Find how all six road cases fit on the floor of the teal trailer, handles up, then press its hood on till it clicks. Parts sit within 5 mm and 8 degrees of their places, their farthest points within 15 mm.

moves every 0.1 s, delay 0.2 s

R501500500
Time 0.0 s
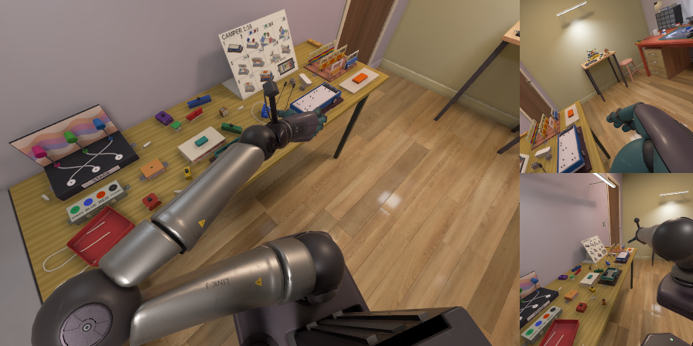C556 R528603371500547588600498501096t515488623i521606624m504606625r487607622l472604602e453573250

hold
R502501500
R504502501499501500500
R507504502498502501500
R509505503497502501500
R512507504496503501500
R515509504495503501500
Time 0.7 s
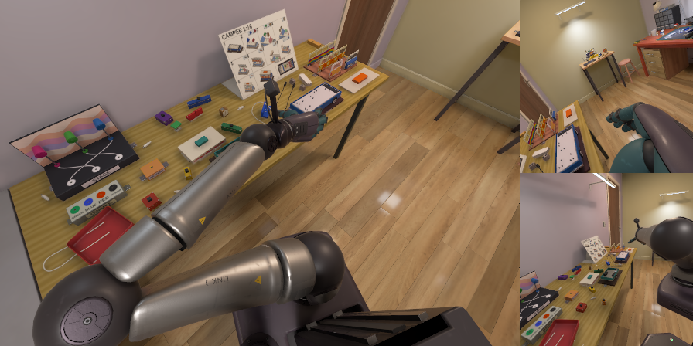C556 R529604371501549587600498500096t515488623i521606624m504606625r487607622l472604602e453573251

R517511505495504501500
R519512506494505502500
R521514506493506503500
R524515506493506503500
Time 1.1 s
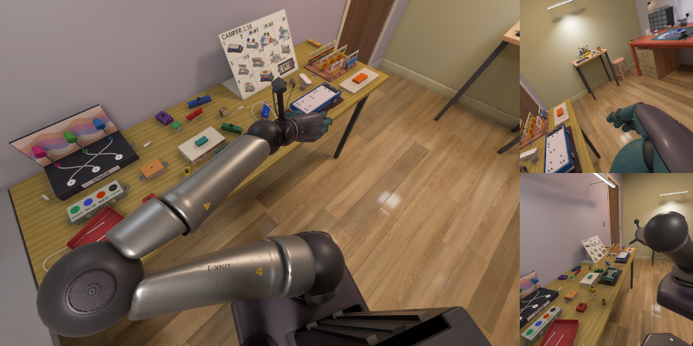C556 R534607373504553584600499496096t515488623i521606624m504606625r487607622l472604602e453570257

R526516505492506504500
R528517505492506504500
R530518505492507505500
R532519504492507506500
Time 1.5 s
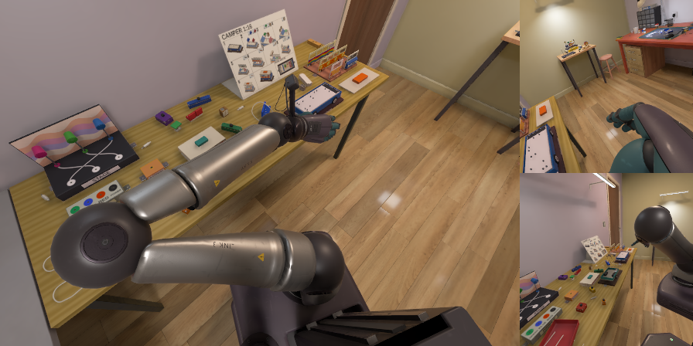C556 R542613375508561579599502489096t515488623i521606624m504606625r487607622l472604602e454565268

R533519503492508506500
R535519502492508507500
R536518501492508508500e527479539
R537517500493507509500e533476538
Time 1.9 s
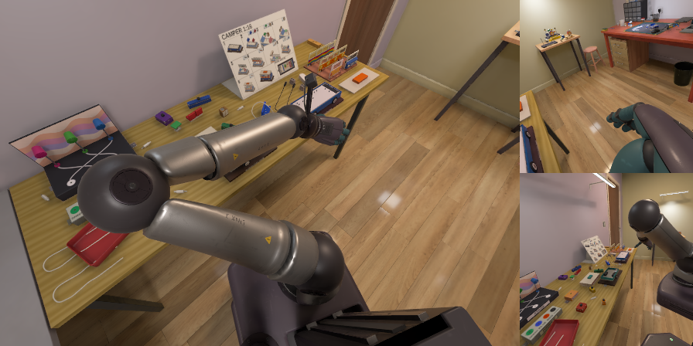C556 R553620376510569572598507479096t515488623i521606624m504606625r487607622l472604602e459559282

R538515499494507510500e537476535
R538514498495508510500e539478534
R539512497496508510500
R540510496497507510500
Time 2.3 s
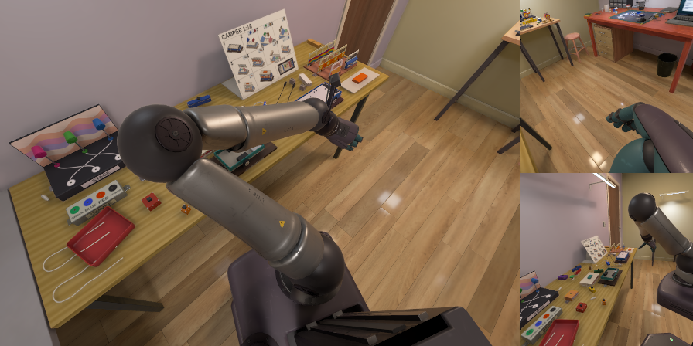C556 R565626376508576565594516470096t515488623i521606624m504606625r487607622l472604602e470552296

R540509495498507510500e547479523
R539508494498506510500e550479517
R537507492499506510500e550480512
R535505492500504509500e550481507
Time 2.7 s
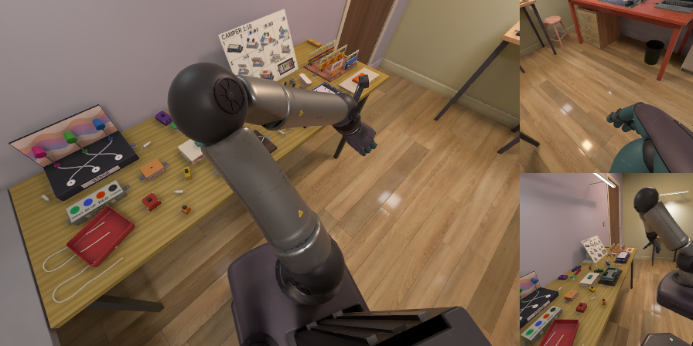C556 R578631375504579561588525461096t515488623i521606624m504606625r487607622l472604602e485544306

R533504492500503508500e549482502
R532502492500501506500e548484497
R531501491501500504500e545486493
R530499491501499501500e542487490
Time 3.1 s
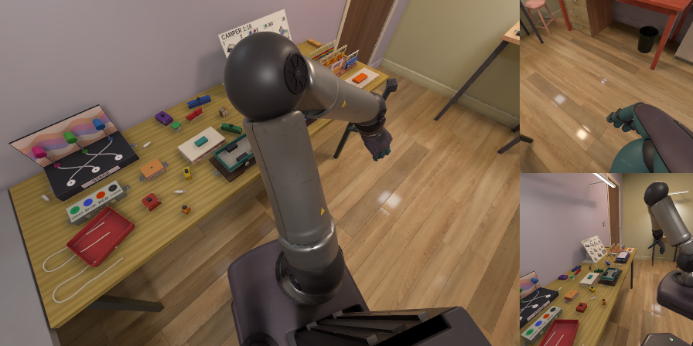C556 R590633373499580560583534456096t515488623i521606624m504606625r487607622l472604602e502537309

R530499491501497498500e539489489
R531498492501495494500e535491488
R530498492502493491500e532493489
R528499494502491489500e529495489
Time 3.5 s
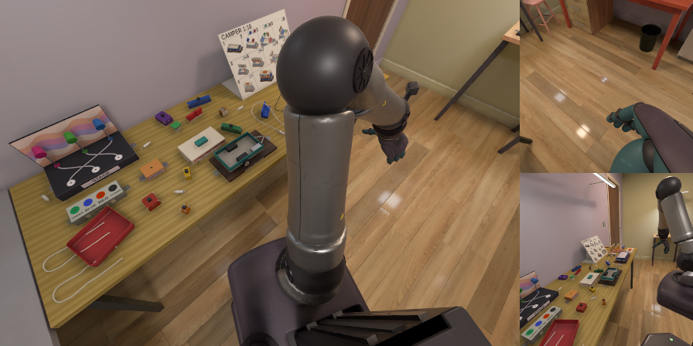C556 R600633370497579561584535458096t515488623i521606624m504606625r487607622l472604602e518533306

R524500496502489488500e527496491
R520500499503487488500e525497491
R514499502504485489500e524498490
R508497505505484490500
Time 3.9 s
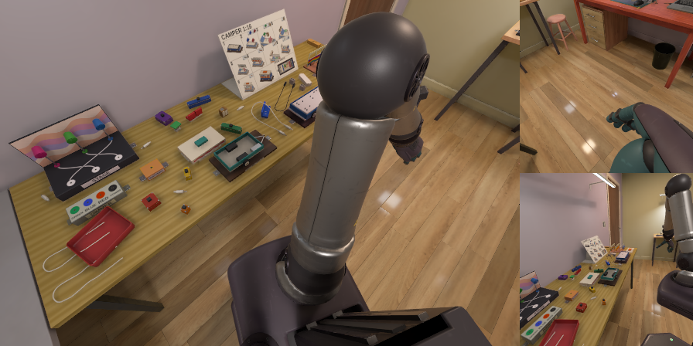C556 R610633368500578562592525469096t515488623i521606624m504606625r487607622l472604602e528531303

R503496507505483491500
R497495508506482492500e519498487
R493493509507481493500e517498487
R488492509508481495500
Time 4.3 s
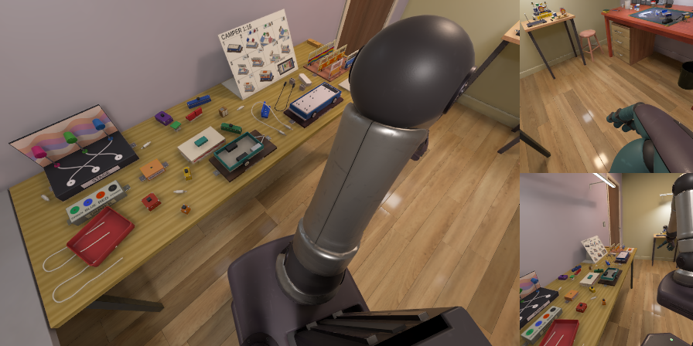C556 R613632371496575566598514489096t515488623i521606624m504606625r487607622l472604602e536530299

R485492508507481496500
R482491507507482497500
R480491506507482498500e510499485
R477491504507482498500e509499485
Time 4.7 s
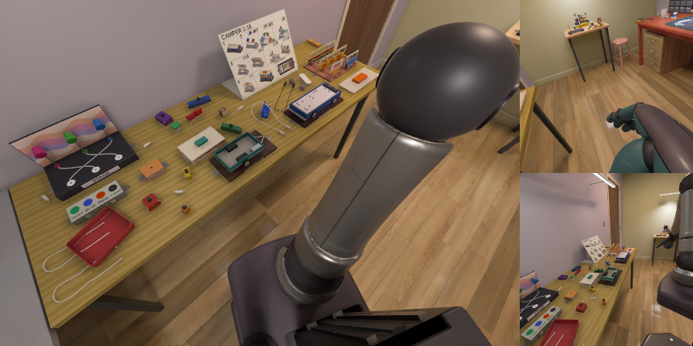C556 R608629374485569570599508513096t515488623i521606624m504606625r487607622l472604602e542529294

R477491502506483499500e509499486
R476491501506484499500e507498487
R477491501506485500500e506499488
R477492499505486500500e505499489
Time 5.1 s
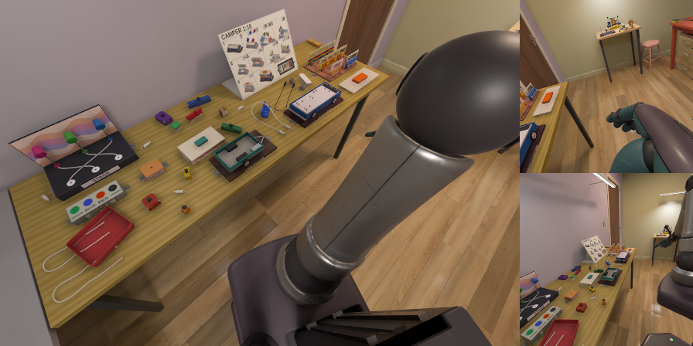C556 R600626376472564571594504534096t515488623i521606624m504606625r487607622l472604602e545529289

R478493498504487500500e504499490
R479494497503488500500e503499491
R481495497503489501500e502500493
R484495497503490501500e502500494
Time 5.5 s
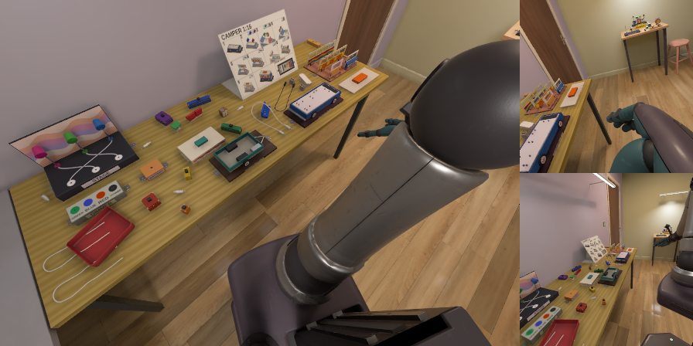C556 R592623376460561569587501549096t515488623i521606624m504606625r487607622l472604602e547528285

R486496497502492501500e502500495
R489497497501493501500e501500495
R491498497501495500500e501500496
R493498498501496500500
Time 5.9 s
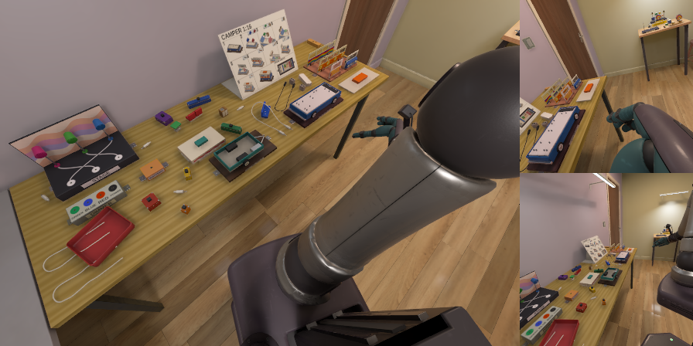C556 R586621375452558566581500559096t515488623i521606624m504606625r487607622l472604602e547528283

hold
R498499499
hold
hold
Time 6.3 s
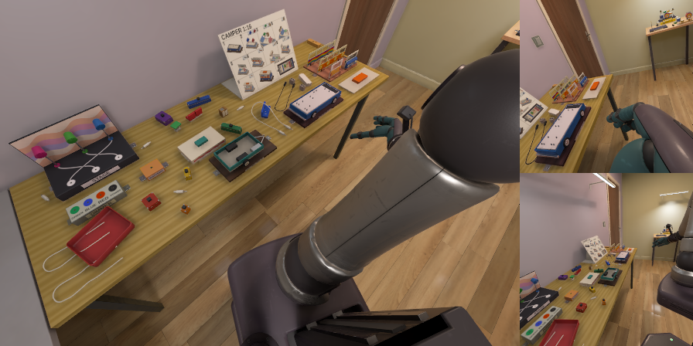C556 R583621374449558564578500562096t515488623i521606624m504606625r487607622l472604602e547528282

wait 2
B503496504
B509488513
B517477523
B524468533
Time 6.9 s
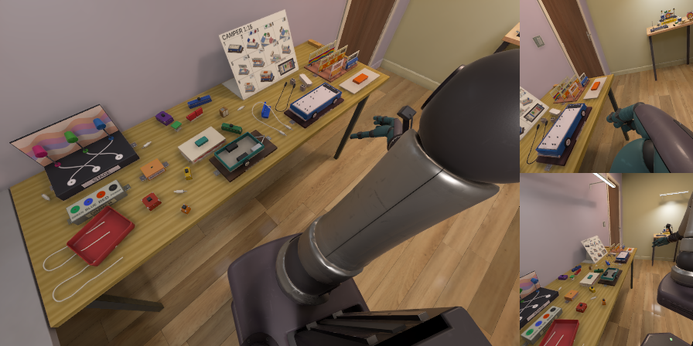C556 R584620374449557564578500562096t515488623i521606624m504606625r487607622l472604602e548528282

B530461541
B535455547
B538451551
B540450554
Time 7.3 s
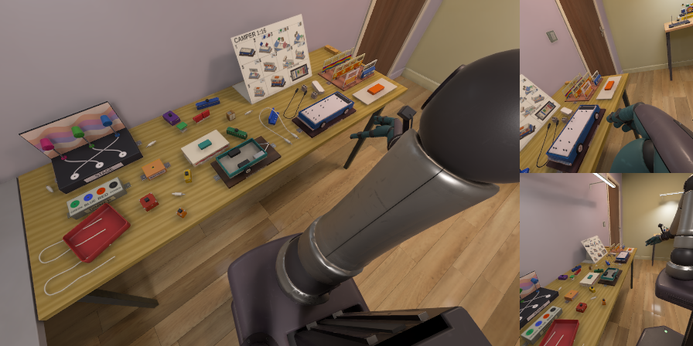C556 R584621374449557564578500562096t515488623i521606624m504606625r487607622l472604602e546528279

B540451554
B538453551
B534456547
B529462540
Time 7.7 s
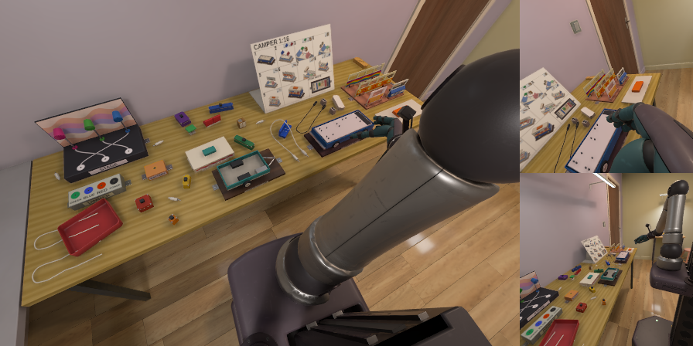C556 R583621374449558564578500562096t515488623i521606624m504606625r487607622l472604602e546528279

B523470532
B516479522
B508489512
hold
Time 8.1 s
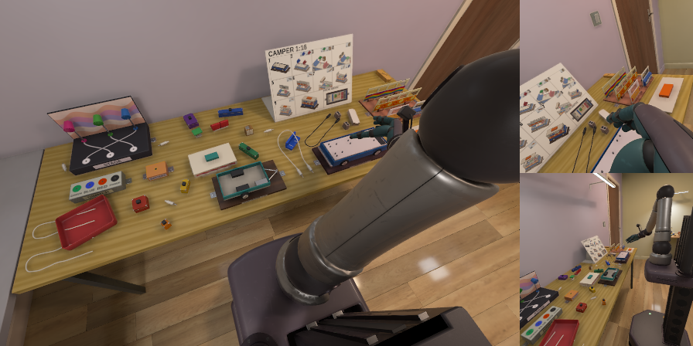C556 R583621374449558564578500562096t515488623i521606624m504606625r487607622l472604602e546528280

hold
hold
hold
hold
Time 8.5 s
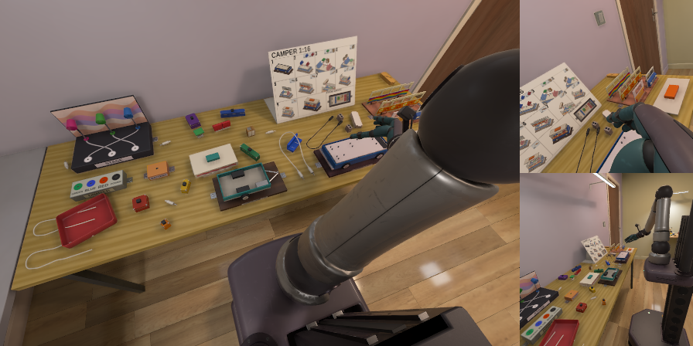C556 R583621374449558564578500562096t515488623i521606624m504606625r487607622l472604602e547528282

hold
hold
hold
Ri499500500m500493500r500499500
Ri497500500m500467494r500480501l501492504
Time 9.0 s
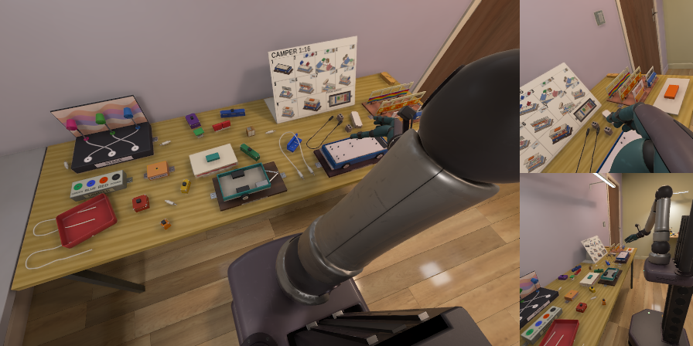C556 R583621374449558564578500562096t515488623i521606624m504606625r487607622l472604602e547528282

Ri495500500m501445473r501448487l503463506
Rm502451457r502439457l507440486
Ri497500500m502475462r502461448l506449460
Rm501493480r502488463l507477456
